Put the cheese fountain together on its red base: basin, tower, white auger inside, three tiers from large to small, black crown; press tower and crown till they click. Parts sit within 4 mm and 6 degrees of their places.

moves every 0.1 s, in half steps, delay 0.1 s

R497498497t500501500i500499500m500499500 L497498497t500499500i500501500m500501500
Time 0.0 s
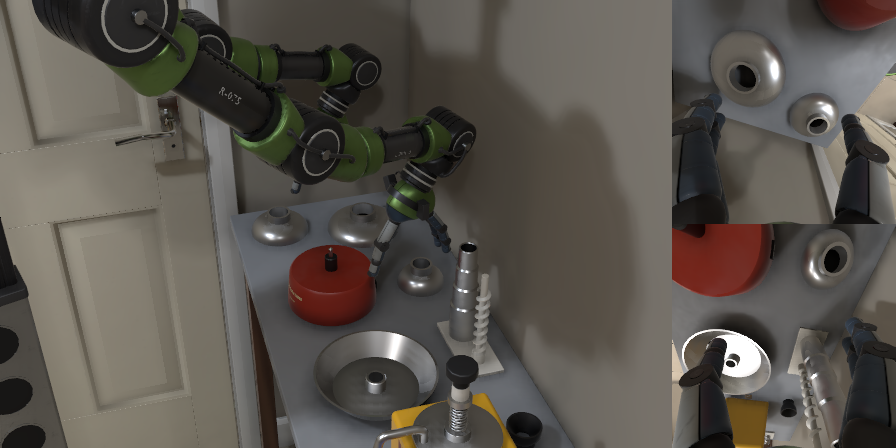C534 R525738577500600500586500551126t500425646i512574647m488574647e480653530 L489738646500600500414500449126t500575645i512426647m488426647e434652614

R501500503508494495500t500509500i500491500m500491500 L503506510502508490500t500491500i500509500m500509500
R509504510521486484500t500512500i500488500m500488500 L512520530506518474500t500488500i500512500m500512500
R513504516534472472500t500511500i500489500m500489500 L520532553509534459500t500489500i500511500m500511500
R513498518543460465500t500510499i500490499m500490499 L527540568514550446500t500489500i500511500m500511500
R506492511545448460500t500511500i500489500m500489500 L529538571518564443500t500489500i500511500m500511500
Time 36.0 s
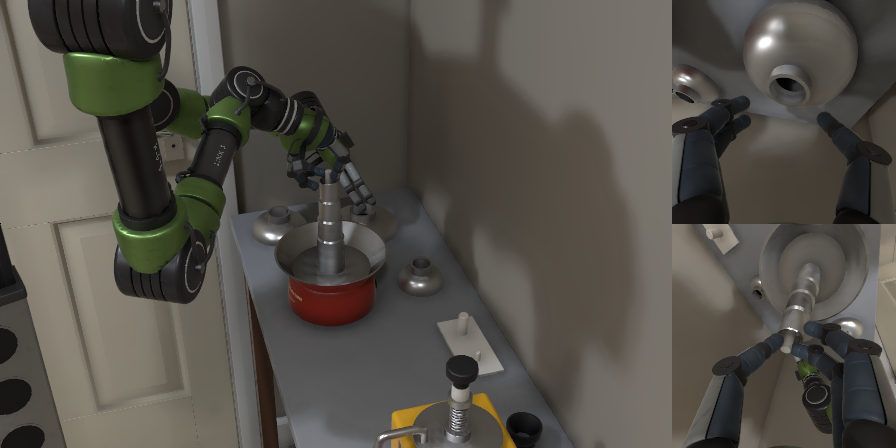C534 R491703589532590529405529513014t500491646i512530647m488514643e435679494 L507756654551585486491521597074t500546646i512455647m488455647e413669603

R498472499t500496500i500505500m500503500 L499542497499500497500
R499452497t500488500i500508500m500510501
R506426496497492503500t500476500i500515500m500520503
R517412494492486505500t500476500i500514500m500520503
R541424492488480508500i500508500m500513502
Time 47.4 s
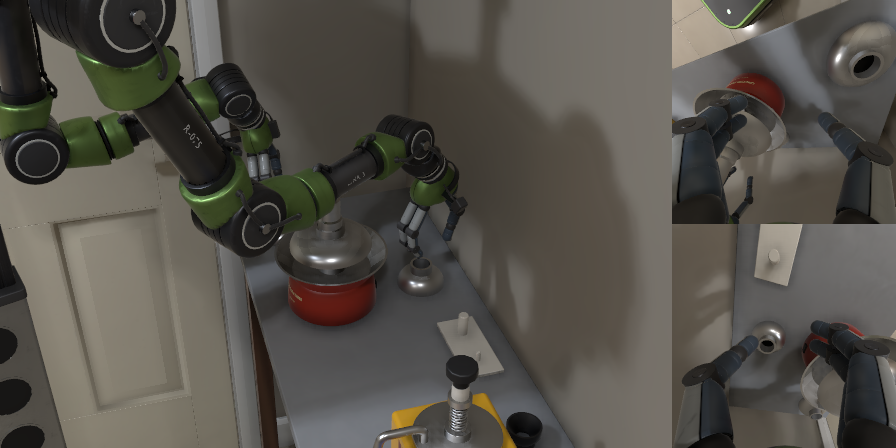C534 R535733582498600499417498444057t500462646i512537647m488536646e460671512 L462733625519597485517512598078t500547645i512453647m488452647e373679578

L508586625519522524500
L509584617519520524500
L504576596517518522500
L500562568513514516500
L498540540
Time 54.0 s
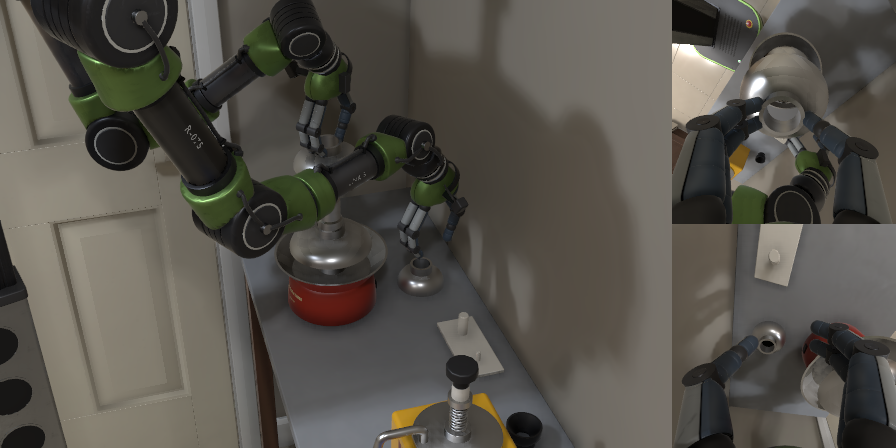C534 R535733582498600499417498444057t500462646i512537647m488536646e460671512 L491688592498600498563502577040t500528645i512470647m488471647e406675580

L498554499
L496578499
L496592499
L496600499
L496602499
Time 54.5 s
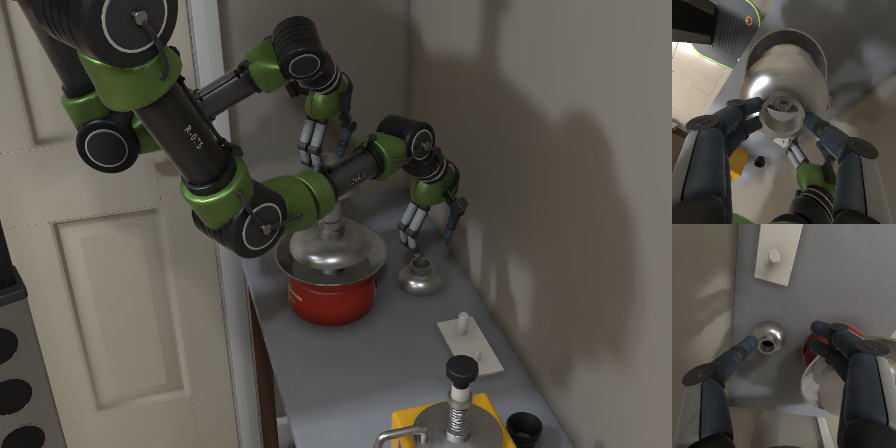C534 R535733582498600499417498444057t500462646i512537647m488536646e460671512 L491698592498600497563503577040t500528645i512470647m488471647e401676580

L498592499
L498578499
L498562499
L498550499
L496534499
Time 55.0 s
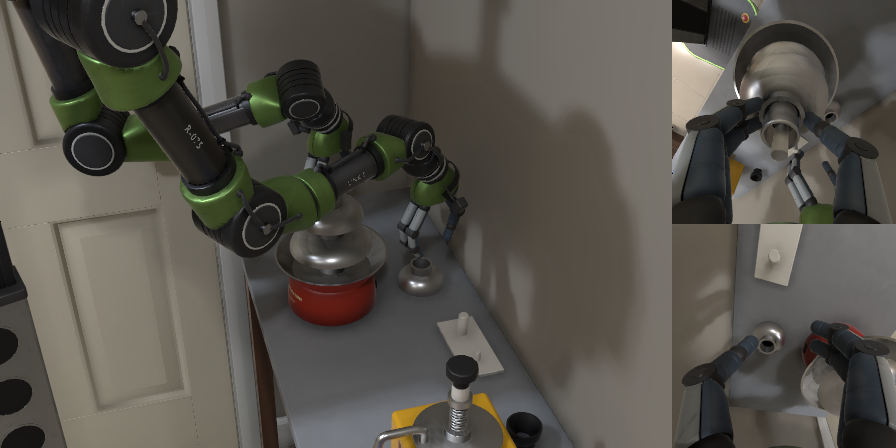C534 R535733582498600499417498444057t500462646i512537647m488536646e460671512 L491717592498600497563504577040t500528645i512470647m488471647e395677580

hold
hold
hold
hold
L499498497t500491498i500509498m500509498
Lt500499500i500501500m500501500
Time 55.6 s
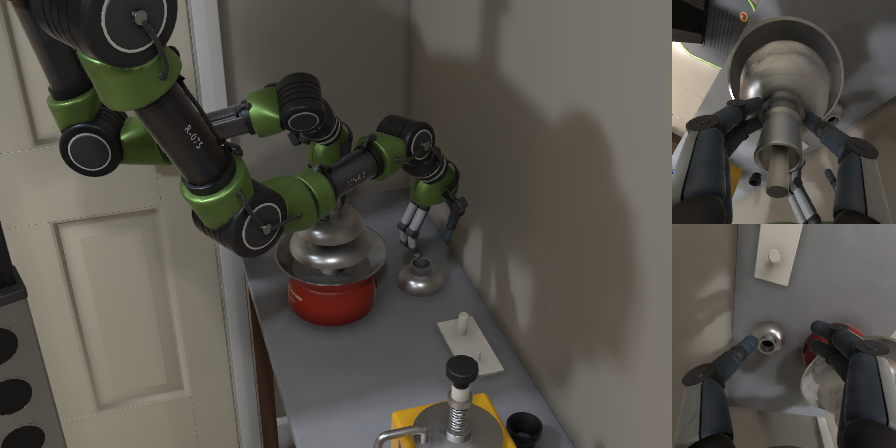C534 R535733582498600499417498444057t500462646i512537647m488536646e460671512 L491720592499600497563503577040t500528645i512470647m488471647e395677580

L499496497t500501500i500498500m500498500
L498490499t500502500i500497500m500497500
L498472499t500503500i500496500m500496500
L498448499t500508500i500492500m500492500
L498414499t500514500i500489500m500488500
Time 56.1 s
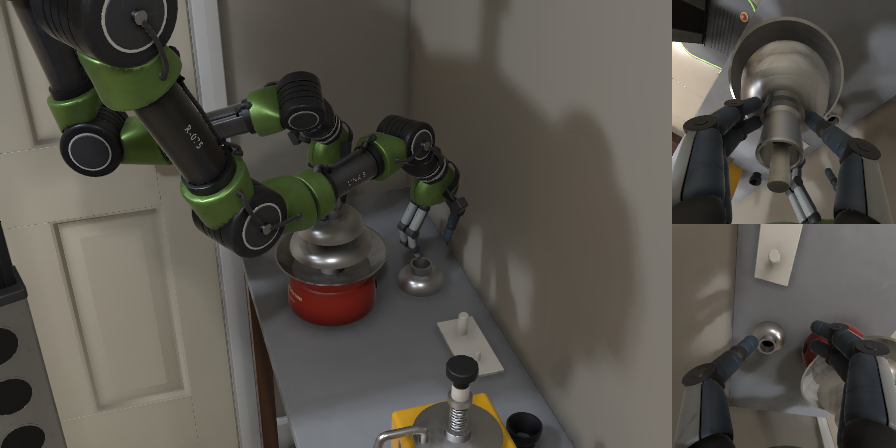C534 R535733582498600499417498444057t500462646i512537647m488536646e460671512 L491719592498600497563503577046t500531645i512468647m488468647e395677580

L498388499t500512500
L495374502
L487378506
L461410524
L433448541
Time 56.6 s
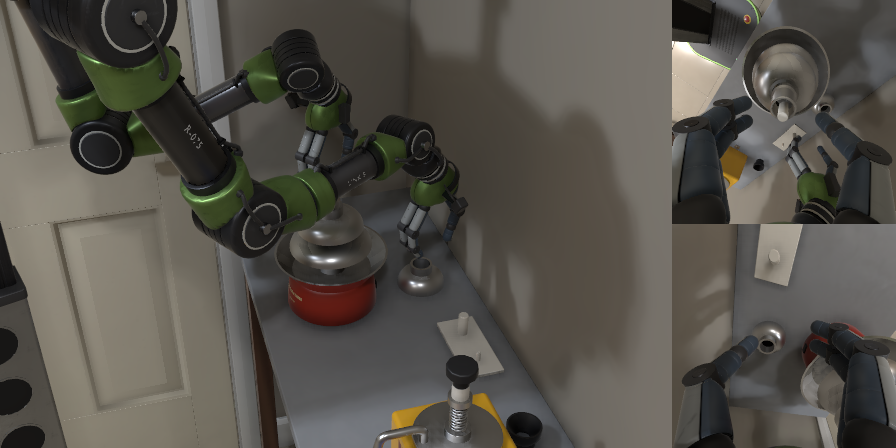C534 R535733582498600499417498444057t500462646i512537647m488536646e460671512 L490699592499600497563503577070t500544645i512457647m488457647e400676580

L405492558
L388524569
L380546572
L380558574
L385564572
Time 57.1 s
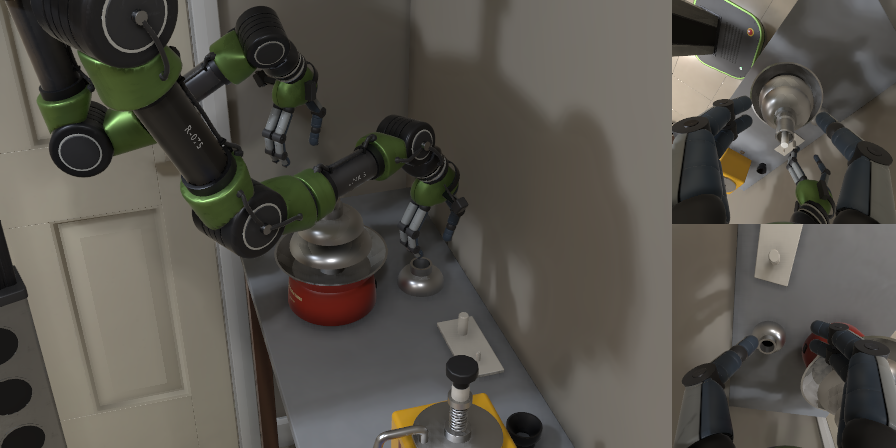C534 R535733582498600499417498444057t500462646i512537647m488536646e460671512 L472698604499600497564503577071t500545645i512457647m488457647e382679581

L393568566
L412564552
L434554537
L460536521
hold
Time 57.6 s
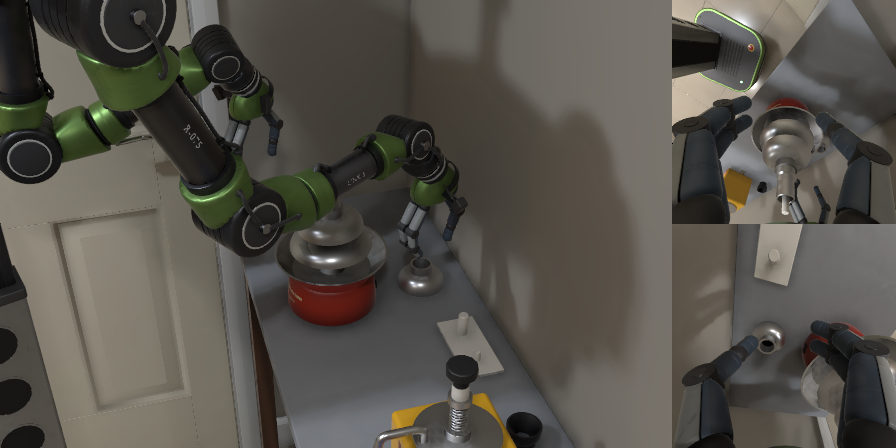C534 R535733582498600499417498444057t500462646i512537647m488536646e460671512 L455709614499600496564504577071t500545645i512457647m488457647e367678577

hold
hold
L498500499
hold
L498500499
R498508499e504508501 L498510499e504510501
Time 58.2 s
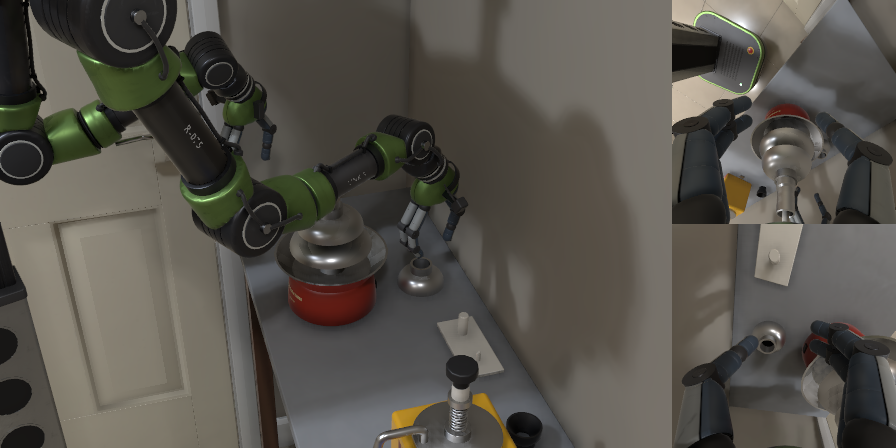C534 R535733582498600499417498444057t500462646i512537647m488536646e460671512 L453711616499600497563503577071t500545645i512457647m488457647e364678576

R498526499e503526503 L498526499e504528501
R498546499e503542503 L499546497e502544501
R499560497e504552501 L499560497e502554501
R499566497e504556501 L499566497e500556500
R499562497e504556501 L498562499e500558500
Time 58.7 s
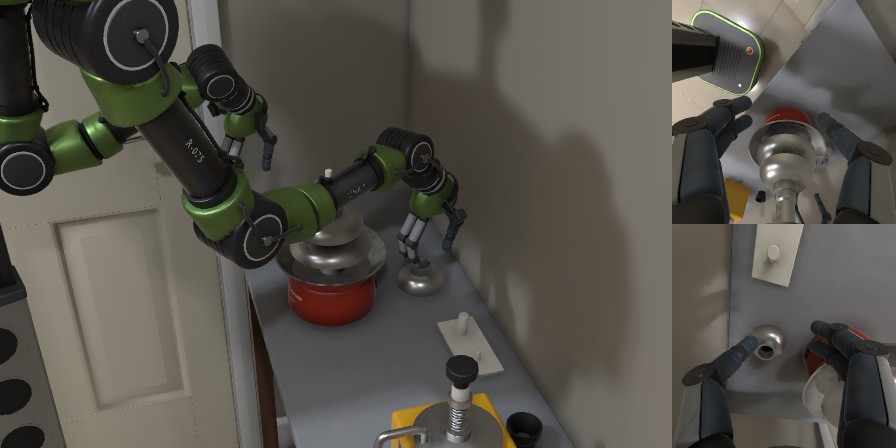C534 R535740582498600499417498444057t500462646i512537647m488536646e460676512 L453718616499600497563503577071t500545645i512457647m488457647e364683576

R499550497e502556501 L498550499e504558501
R498530499e502544501 L498530499e506546502
hold
hold
hold
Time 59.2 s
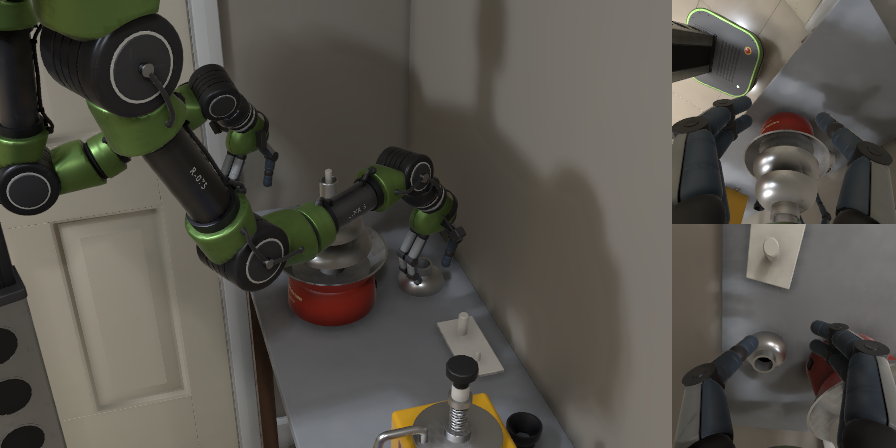C534 R535748582498600499417498444057t500462646i512537647m488536646e460686512 L453726616499600497563503577071t500545645i512457647m488457647e364693576

hold
R497502514
R496506533
R494510560
R493512581
R493512591499498502500 L498500499
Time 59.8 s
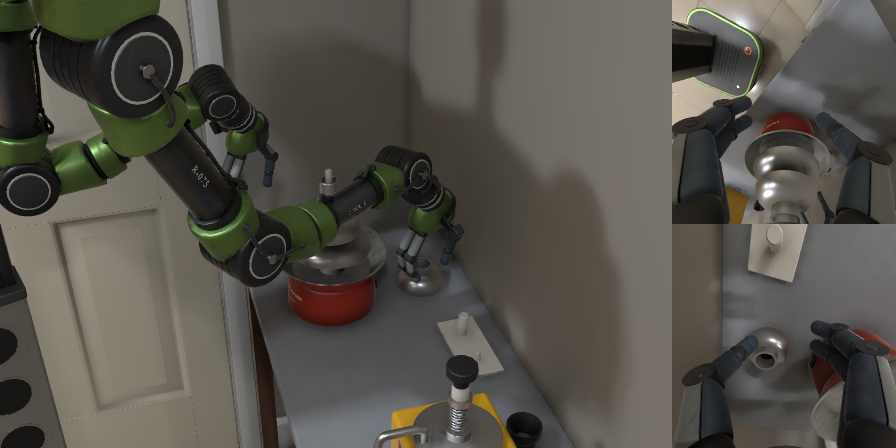C534 R535749587498600498417498444057t500462646i512537647m488536646e463683517 L453726616499600497563503577071t500545645i512457647m488457647e364693576

R492512593
R492514576
R494518555
R495514530
R497508514
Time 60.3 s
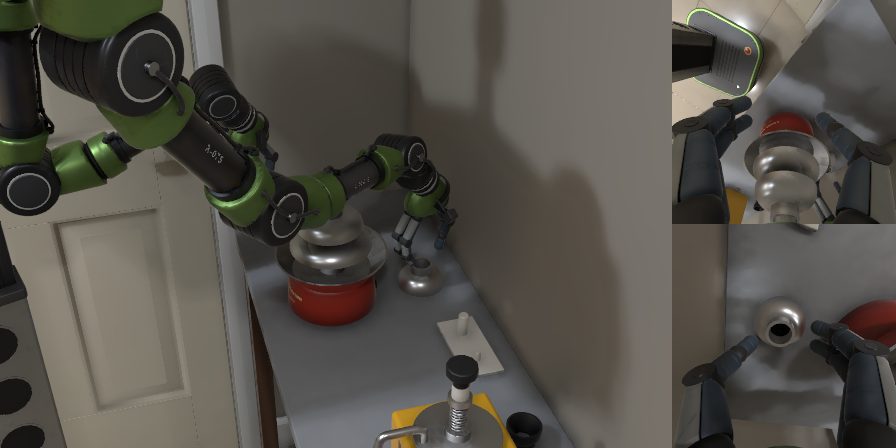C534 R534752602497600498418497443057t500462646i512537647m488536646e467677527 L453726616499600497563503577071t500545645i512457647m488457647e364693576

hold
hold
hold
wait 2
R501516498503500499500
R501534498
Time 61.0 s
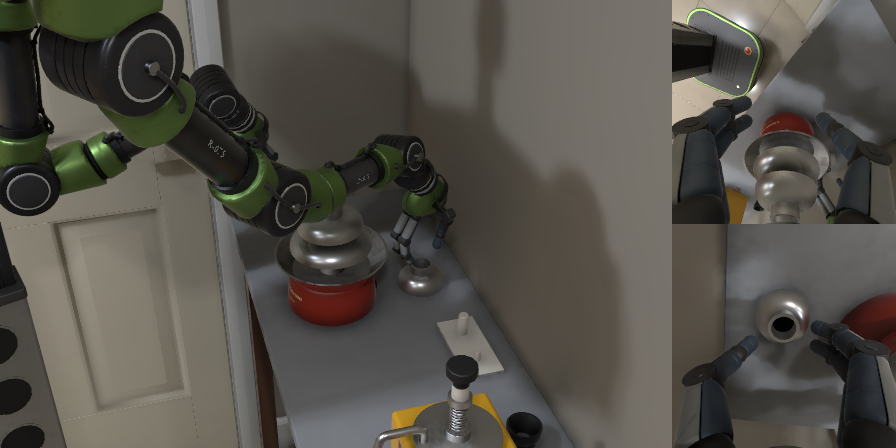C534 R534754604497600498418497443057t500462646i512537647m488536646e468675529 L453726616499600497563503577071t500545645i512457647m488457647e364693576

R501548498
R500548500
R498534499
hold
hold
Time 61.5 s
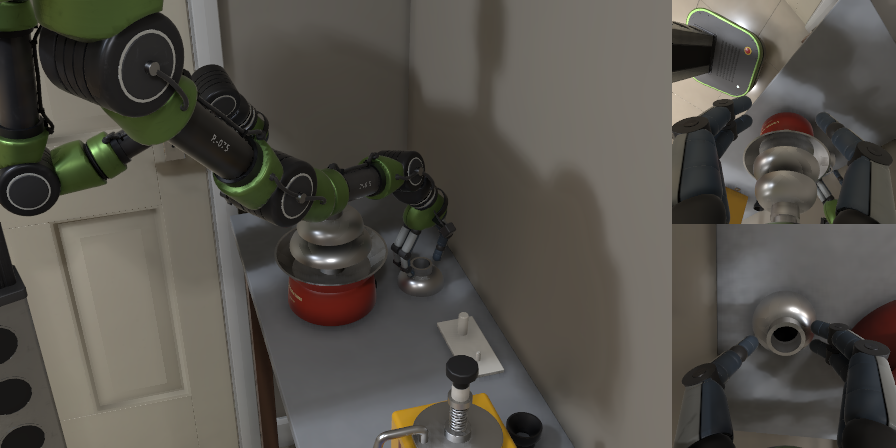C534 R534761604498600499418498443057t500462646i512537647m488536646e470673532 L453726616499600497563503577071t500545645i512457647m488457647e364693576

hold
hold
R499500497
hold
hold
R499498497
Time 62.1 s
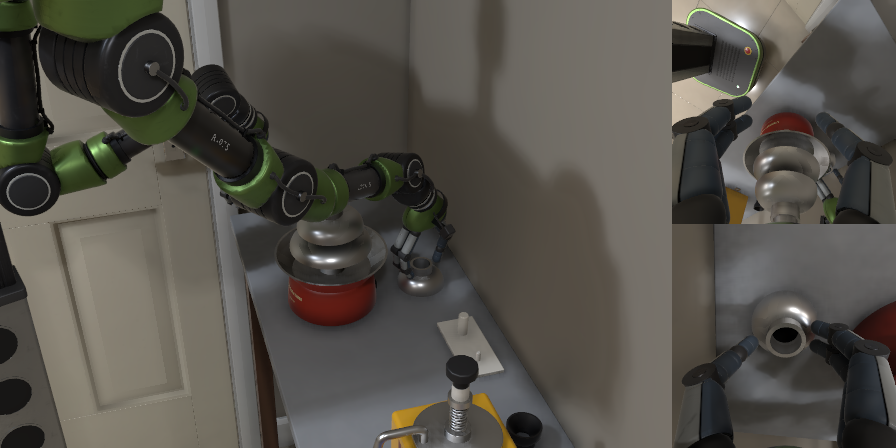C534 R534762604498600499418498443057t500462646i512537647m488536646e471672532 L453726616499600497563503577071t500545645i512457647m488457647e364693576

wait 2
Rt500504500i500496500m500496500
Rt500505500i500495500m500495500
Rt500505500i500495500
Rt500505500i500495500m500495500
Rt500505500i500494500m500495500
Rt500505500i500494500m500495500
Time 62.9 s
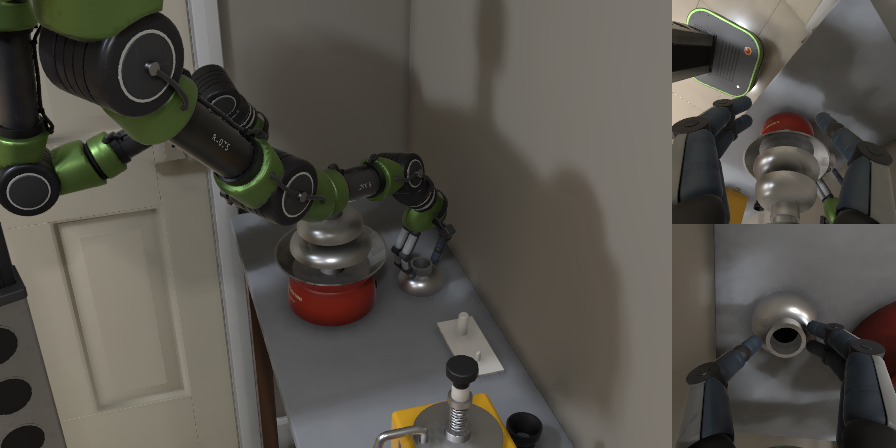C534 R534762604498600499418498443047t500467646i512532647m488532647e471672532 L453726616499600497563503577071t500545645i512457647m488457647e364693576

Rt500505500i500494500m500495500
Rt500505500i500494500m500495500
Rt500501500i500499500m500495500
Rt500504499i500496499m500497500
Rt500512496i500491497m500492498
Rt500520493i500485495m500487496
Rt500520493i500484495m500486495
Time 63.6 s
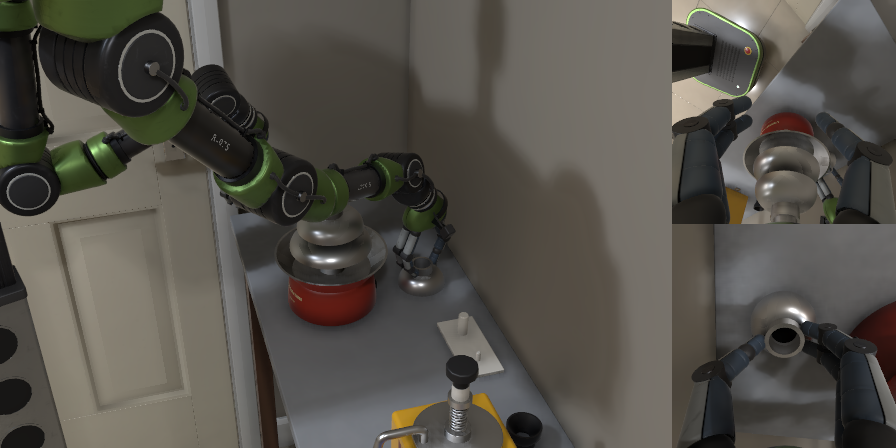C534 R534762604498600499418498443035t500473645i512526647m488525647e471672532 L453726616499600497563503577071t500545645i512457647m488457647e364693576

Rt500520493i500484495m500485495
hold
Rt500519494
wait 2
R499478497
R499454497
R499420497
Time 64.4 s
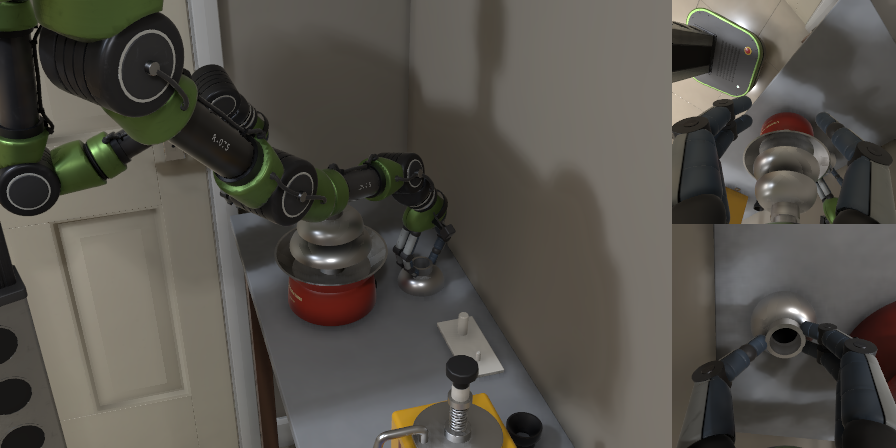C534 R534761604498600499418498443034t500474645i512525647m488525646e470673531 L453726616499600497563503577071t500545645i512457647m488457647e364693576

R499392497500502500500
R495372496
R491358496500502500500
R485354494500502500500
R481354495
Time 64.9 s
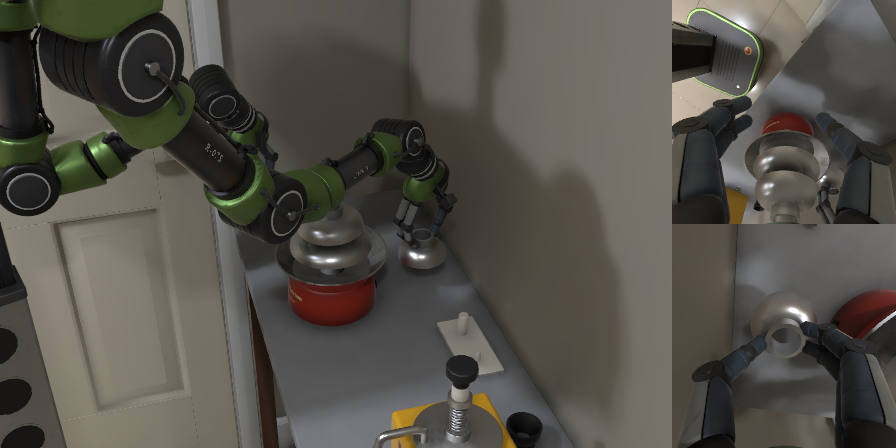C534 R534743604498600499417498444034t500474645i512525647m488525646e466677527 L453726616499600497563503577071t500545645i512457647m488457647e364693576

R473356492500502500500
R468356490
R458358486497502501500
R448362484497504501500
R435370479
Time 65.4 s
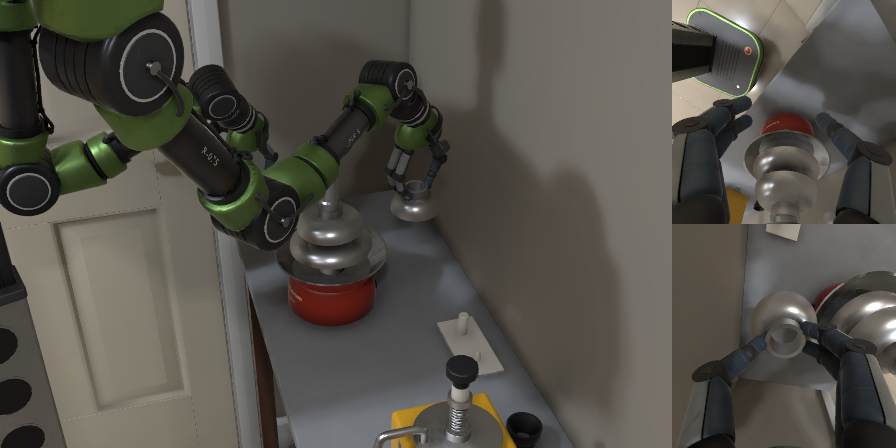C534 R529715603499600500417499445034t500474645i512525647m488525646e464679526 L453726616499600497563503577071t500545645i512457647m488457647e364693576

R423378477
R409390474500502500500
R398400470
R386414467499502502500
R381426465499504502500
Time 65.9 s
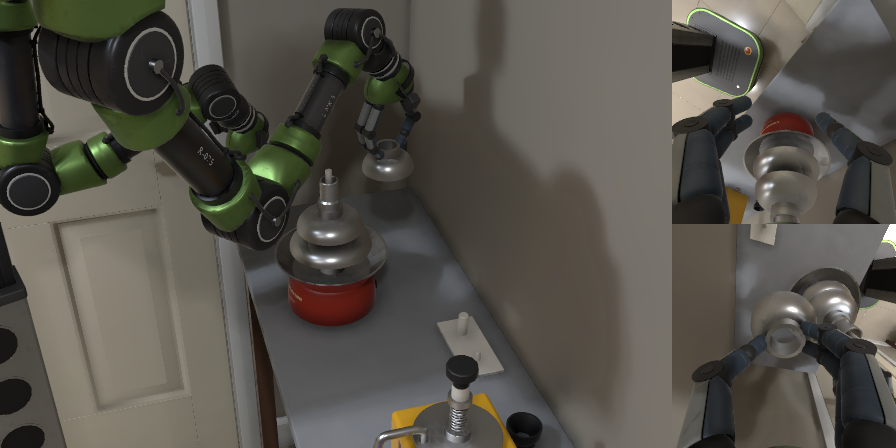C534 R513690598499600499416499446034t500474645i512525647m488525646e458680527 L453726616499600497563503577071t500545645i512457647m488457647e364693576

R384450466
R394478468
R421508476
R448530484
R474530490
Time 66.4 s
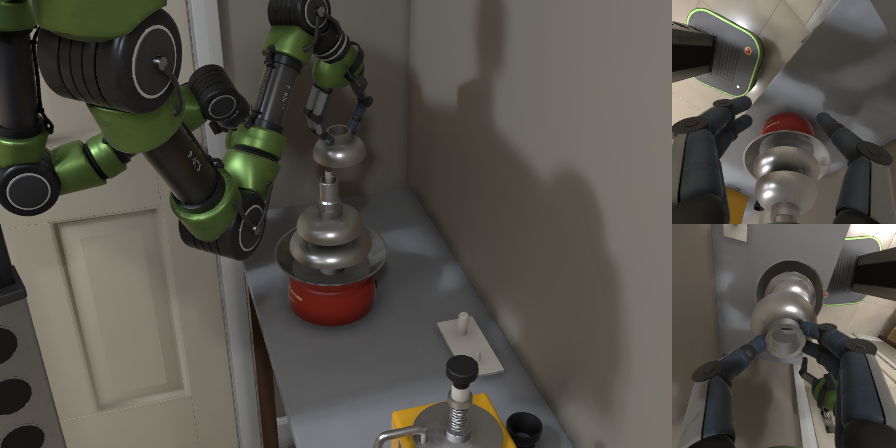C534 R494683593498600499415498447034t500474645i512525647m488525646e452683525 L453726616499600497563503577071t500545645i512457647m488457647e364693576

hold
hold
hold
hold
hold
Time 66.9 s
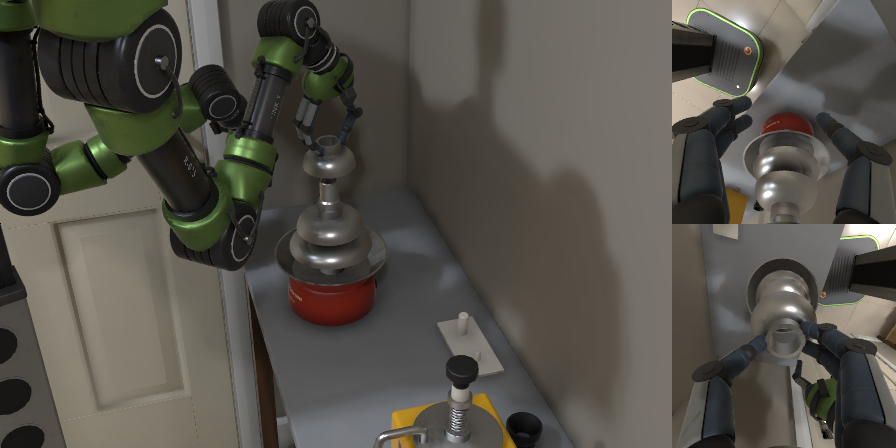C534 R491687592498600499415498448034t500474645i512525647m488525646e449685522 L453726616499600497563503577071t500545645i512457647m488457647e364693576

hold
R498504499499502502500
R498512499
R498532499
R496552499
R497572497
R497584497
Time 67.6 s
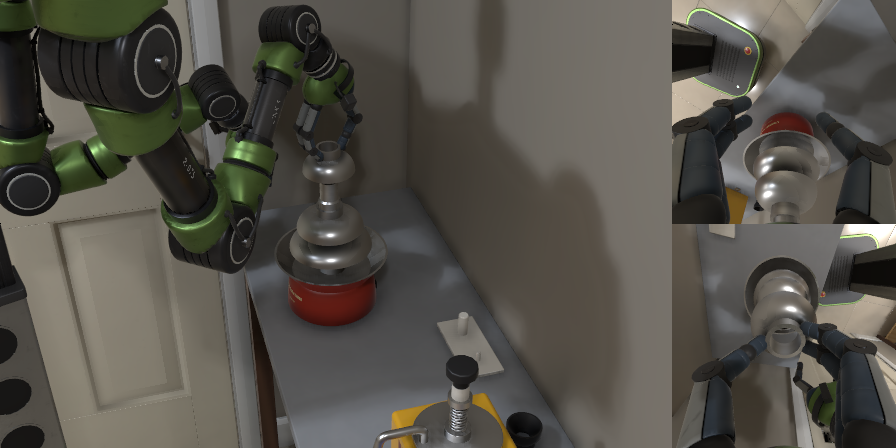C534 R491692592497600499414497448034t500474645i512525647m488525646e448687519 L453726616499600497563503577071t500545645i512457647m488457647e364693576

R499580497
R499570497500500500500
R499556497
R499548497
R499532497
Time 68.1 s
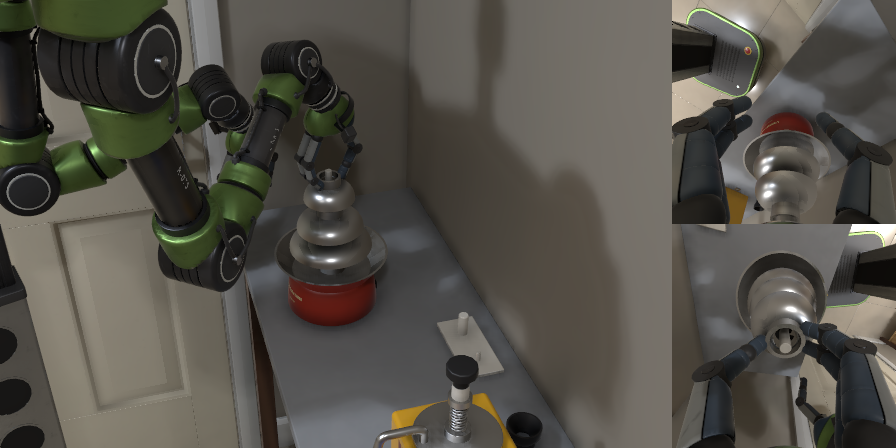C534 R491706592497600498414496448034t500474645i512525647m488525646e446689514 L453726616499600497563503577071t500545645i512457647m488457647e364693576

hold
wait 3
Rt500509498i500492498m500492498
R499498497t500501500i500499500m500499500
R498496499t500499500i500502500m500501500
R498490499t500497500i500503500m500503500
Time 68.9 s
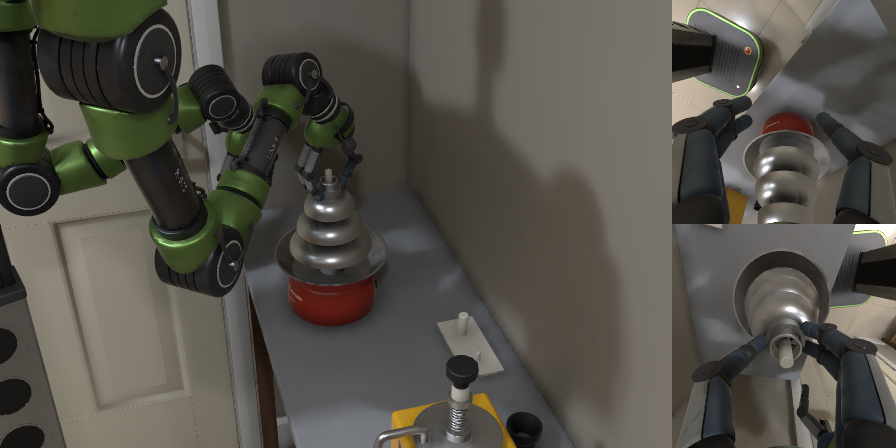C534 R491710592497600498414497448035t500474645i512526647m488526646e445689512 L453726616499600497563503577071t500545645i512457647m488457647e364693576

R498472499t500497500i500504500m500504500
R499448497t500492500i500508500m500508500
R500426496t500484500i500515500m500516500
R503414493500502500500t500480500i500519500m500520500
R518430475500508500500
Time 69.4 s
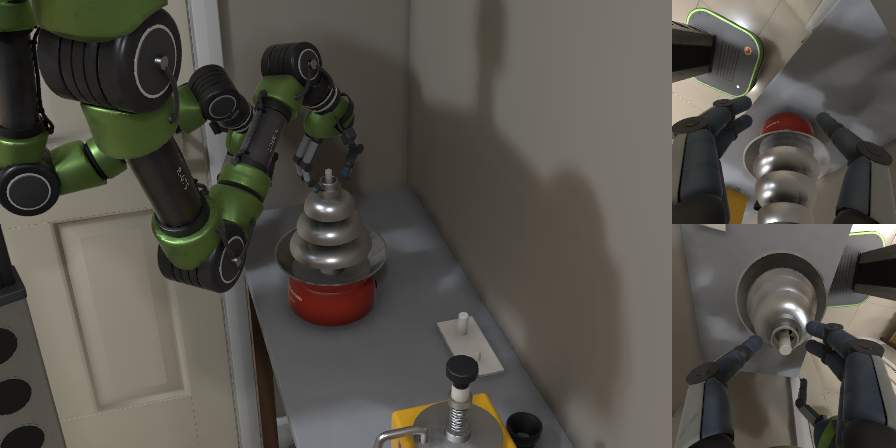C534 R491704592497600498414497448052t500465645i512534647m488534647e446689514 L453726616499600497563503577071t500545645i512457647m488457647e364693576

R538458452500514500500
R559496424500522500500
R576524403500528500500
R585546389500530500500
R589556384500532500500
